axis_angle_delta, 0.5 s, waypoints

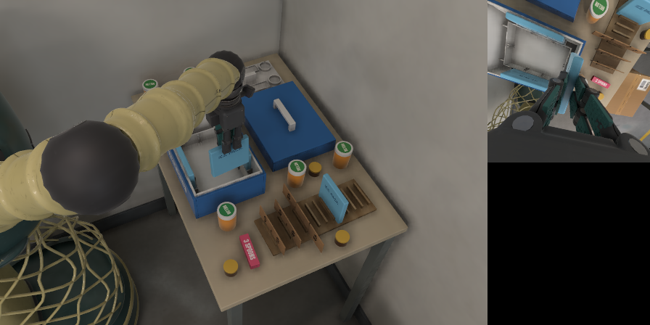R 629 -275 265, 1 -1 -100, -3 -100 1, 16. Base. Camera 278 -939 1161, 31 52 -79, 86 -51 0

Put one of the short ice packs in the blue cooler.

position: -0.8 0.8 -7.7; rotation: 0.06 0.10 -0.99 4.5; gripper: 0.0
base: 0.0 0.0 0.0
